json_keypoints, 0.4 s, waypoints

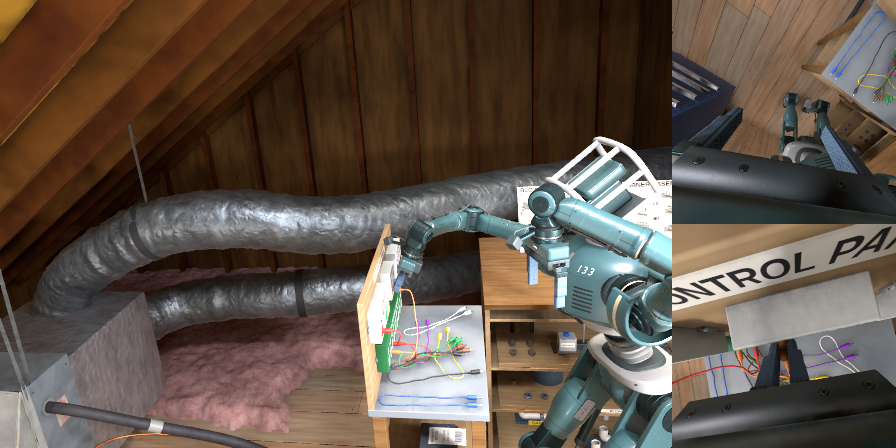R 542 -319 234, 41 -14 -90, -34 -94 -1, 12. L 330 251 449, 0 0 -100, 0 -100 0, 110. Base. Camera 886 1316 1038, -10 -94 -32, -98 14 -11
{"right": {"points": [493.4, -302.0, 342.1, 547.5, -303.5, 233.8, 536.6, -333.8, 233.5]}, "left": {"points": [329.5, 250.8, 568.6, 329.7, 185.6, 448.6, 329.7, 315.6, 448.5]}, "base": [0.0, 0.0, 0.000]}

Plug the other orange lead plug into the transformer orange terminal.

{"right": {"points": [492.1, -301.0, 339.8, 544.7, -308.0, 231.7, 537.9, -327.2, 231.5]}, "left": {"points": [331.0, 250.4, 568.2, 331.1, 185.3, 448.3, 331.0, 315.3, 448.2]}, "base": [-0.3, 0.1, 0.000]}
